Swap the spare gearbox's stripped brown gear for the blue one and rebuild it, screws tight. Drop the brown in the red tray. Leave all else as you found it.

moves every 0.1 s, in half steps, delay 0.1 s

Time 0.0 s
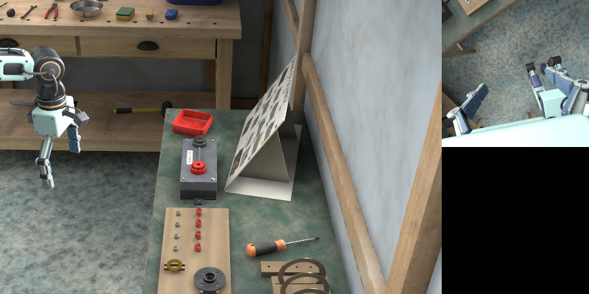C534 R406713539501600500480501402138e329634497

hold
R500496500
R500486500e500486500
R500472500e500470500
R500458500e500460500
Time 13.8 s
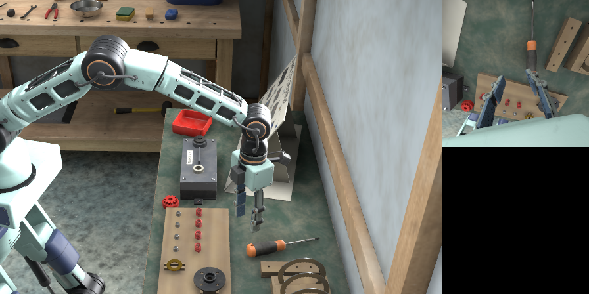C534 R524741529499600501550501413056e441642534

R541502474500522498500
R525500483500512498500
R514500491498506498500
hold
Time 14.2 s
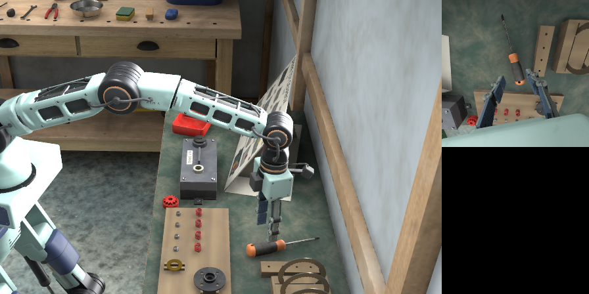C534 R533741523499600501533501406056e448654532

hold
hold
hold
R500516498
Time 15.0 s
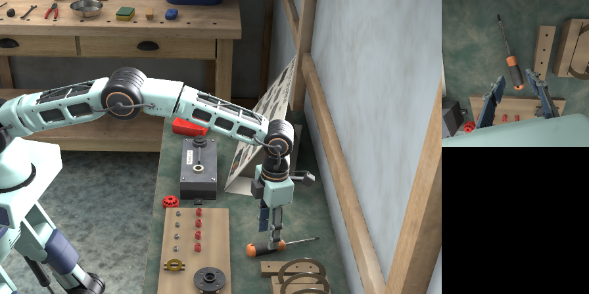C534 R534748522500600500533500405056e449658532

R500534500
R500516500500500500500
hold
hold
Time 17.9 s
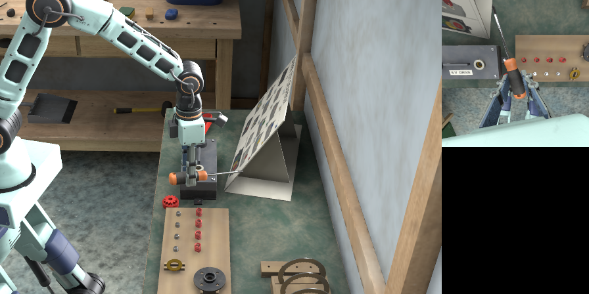C534 R481730562501600500528499404032e409611549

R458500616502502500500
R468500622502502500500
R476500623
R482500623500502500500
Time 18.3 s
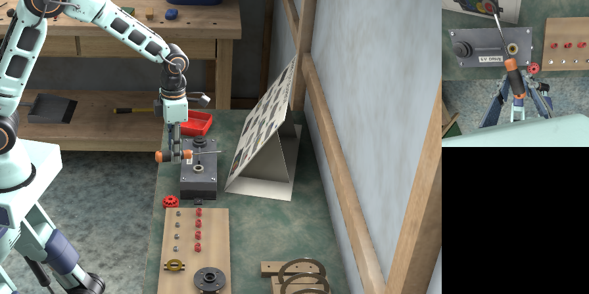C534 R471730587501600500526499403032e405609557

R484500627502504500500
R486500625502504500500
R488504623
R488518613502502500500
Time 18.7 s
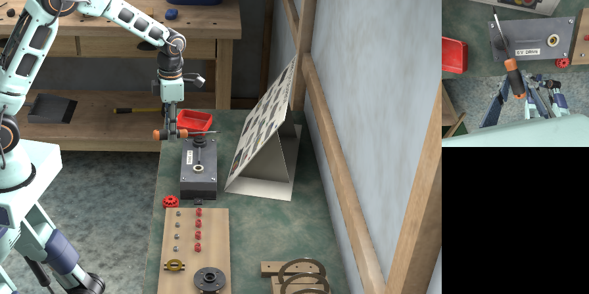C534 R466730615500600499523499403032e408613568

R489538595
R493564562
R496582532
R499584512
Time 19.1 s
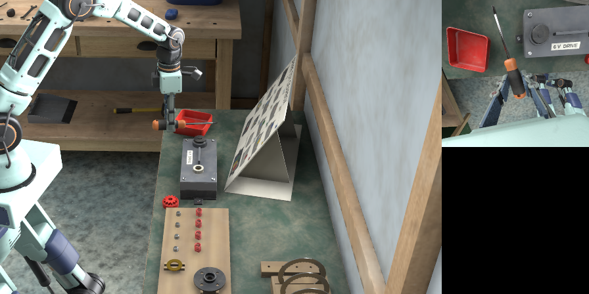C534 R463738635499600499522499402032e414621580

R500574502
R500552498
R500530498500500498520
R500514498
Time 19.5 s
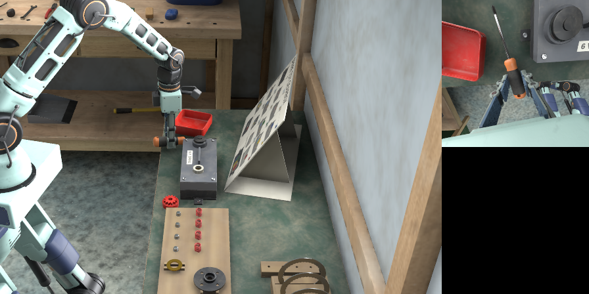C534 R463754637500600500522500402032e419628585

hold
hold
hold
hold
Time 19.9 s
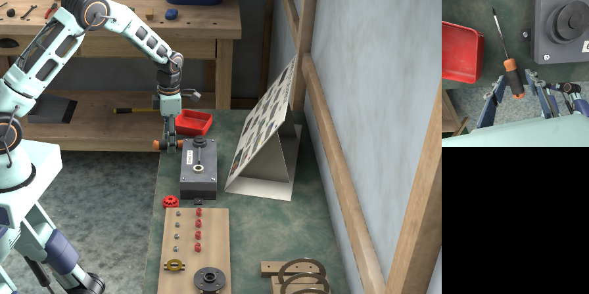C534 R463756637500600500522500402052e419628586

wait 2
R500486500
R500468500
R500446500
R498434498498500500504
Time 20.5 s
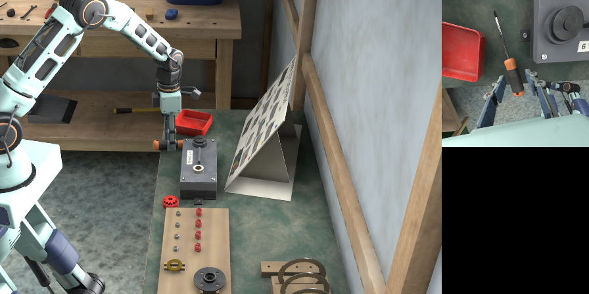C534 R463753637501600500522500402052e418627585

R495444486492494502500
R489470471484486503500
R479504449472474503500
R470526429462462504500
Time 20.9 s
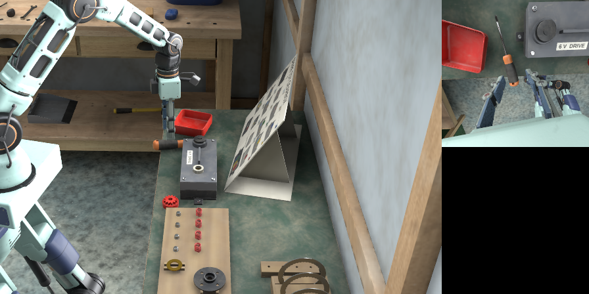C534 R462742633500600494527495404056e414622582

R470534415454456504500
R474530411450452504500
R480522411448450503500
R490512416450450502500
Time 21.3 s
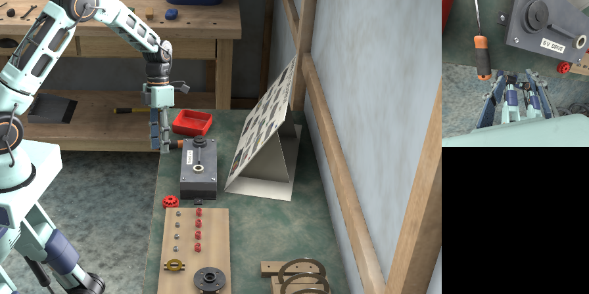C534 R456748616504593464555468423056e412625589

R498504426450450502500
R507496436448448503500
R513488445448448501500
R520482457452448500500
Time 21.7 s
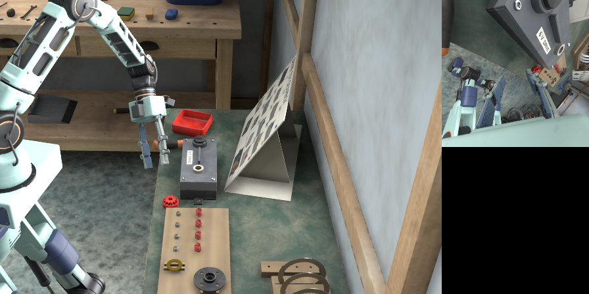C534 R456749600523574437577447466056e409629597

R525480471452448500500
R527478485452446498500
R528476501454446496500
R527474513454446496500
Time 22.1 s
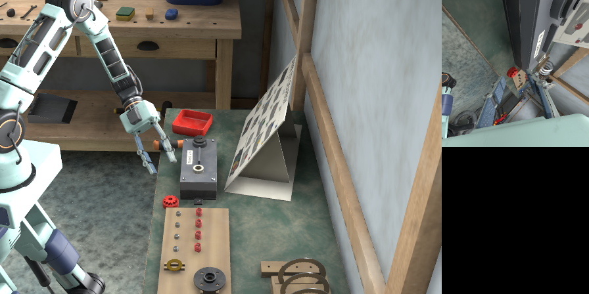C534 R461745593550550429580443517056e404633606

R525478529456444496500
R522480541458444496500
R515484553458442496500
R507488566460442496500
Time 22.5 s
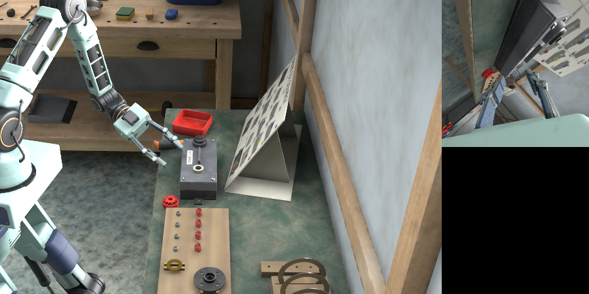C534 R467740599579526444561454565056e397638614

R496492576462442494500
R486500583464440494500
R474506589466438496500
R465512592468440496500
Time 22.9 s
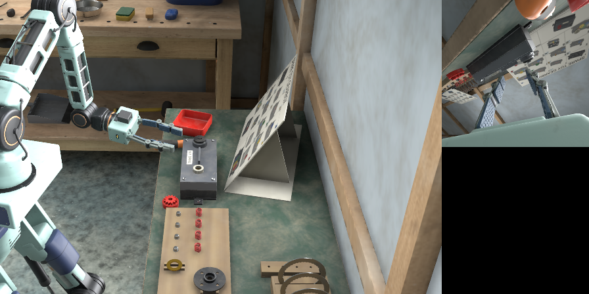C534 R466738615597510479523477594056e389644621

R460520584474446495500
R465530570480456497500
R478546545486472499500
R489554521494486498500
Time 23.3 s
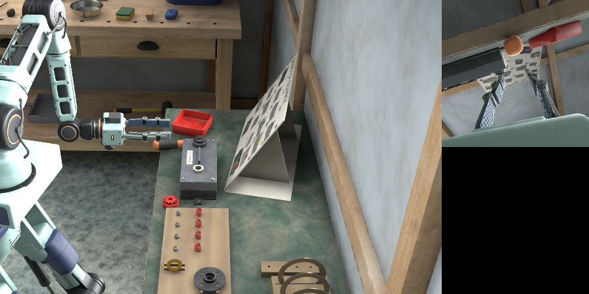C534 R457742633598506517483497599056e381651627

R496546508498494500500
R498530502
R500514500
hold
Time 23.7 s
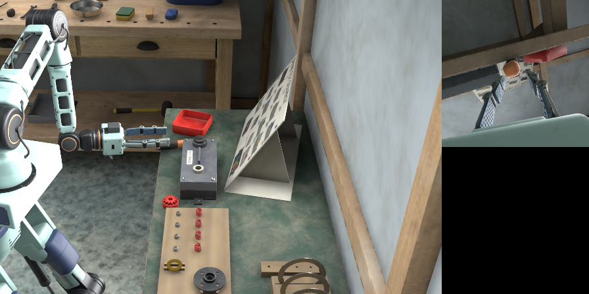C534 R456752636597506523477500597056e380661631

hold
R500500498
hold
hold
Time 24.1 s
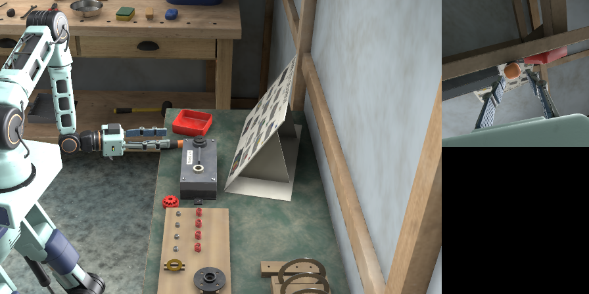C534 R456752635597506523477500597056e381661631

hold
R504508502
R506514504
R508522504500498500500
R508528504
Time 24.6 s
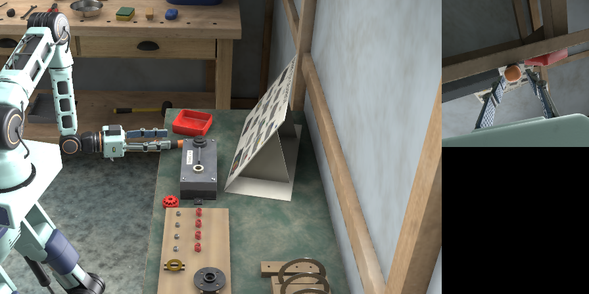C534 R457754636597506523477500597056e381663632

R506524502
R502516502
hold
R500502500
